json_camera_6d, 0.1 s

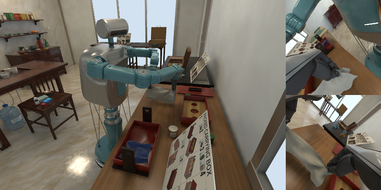R 248 -48 1178, 3 88 47, 29 -46 84, 0, tips 14 38 125, 24 46 124, 5 50 126. L 58 -64 1220, 3 88 47, 28 -46 84, 0, tips 16 -39 125, 23 -50 125, 4 -47 125. Base. Camera 664, -3 -88 -47
{"right": {"position": [0.248, -0.048, 1.178], "rotation": [-0.958, -0.111, 0.265, 0.286, -0.461, 0.840], "gripper": 0.000, "thumb": [0.014, 0.038, 0.125], "index": [0.024, 0.046, 0.124], "middle": [0.005, 0.050, 0.126]}, "left": {"position": [0.058, -0.064, 1.220], "rotation": [-0.960, -0.110, 0.257, 0.278, -0.459, 0.844], "gripper": 0.000, "thumb": [0.016, -0.039, 0.125], "index": [0.023, -0.050, 0.125], "middle": [0.004, -0.047, 0.125]}, "base": [0.000, 0.000, 0.000]}

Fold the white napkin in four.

{"right": {"position": [0.245, -0.020, 1.176], "rotation": [-0.958, -0.110, 0.265, 0.285, -0.482, 0.828], "gripper": 0.000, "thumb": [0.017, 0.058, 0.116], "index": [0.019, 0.035, 0.119], "middle": [0.005, 0.042, 0.122]}, "left": {"position": [0.055, -0.037, 1.218], "rotation": [-0.960, -0.109, 0.257, 0.277, -0.492, 0.826], "gripper": 0.000, "thumb": [0.017, -0.061, 0.116], "index": [0.019, -0.038, 0.120], "middle": [0.005, -0.040, 0.121]}, "base": [0.000, 0.000, 0.000]}
